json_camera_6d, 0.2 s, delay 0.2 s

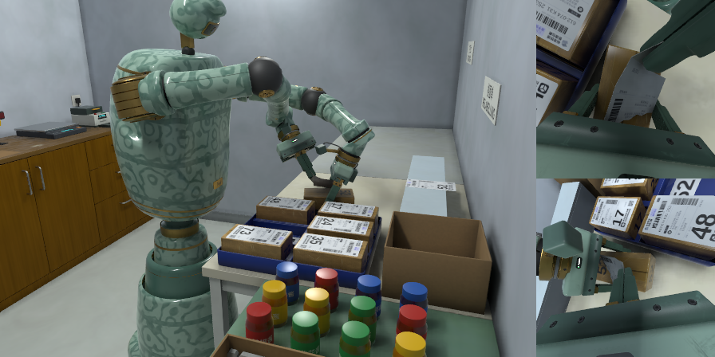R 127 -15 1227, 45 86 -24, -89 43 -13, 0. L 177 59 1233, -38 87 31, 11 -30 95, 81. Base. Camera 475, -2 -95 -30
{"right": {"position": [0.127, -0.015, 1.227], "rotation": [0.008, -0.277, -0.961, -0.893, 0.430, -0.131], "gripper": 0.000}, "left": {"position": [0.177, 0.059, 1.233], "rotation": [-0.920, -0.392, -0.020, 0.106, -0.297, 0.949], "gripper": 0.081}, "base": [0.000, 0.000, 0.000]}

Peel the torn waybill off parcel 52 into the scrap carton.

{"right": {"position": [0.127, -0.015, 1.227], "rotation": [0.008, -0.276, -0.961, -0.893, 0.430, -0.131], "gripper": 0.000}, "left": {"position": [0.177, 0.059, 1.233], "rotation": [-0.922, -0.386, -0.019, 0.106, -0.300, 0.948], "gripper": 0.098}, "base": [0.000, 0.000, 0.000]}
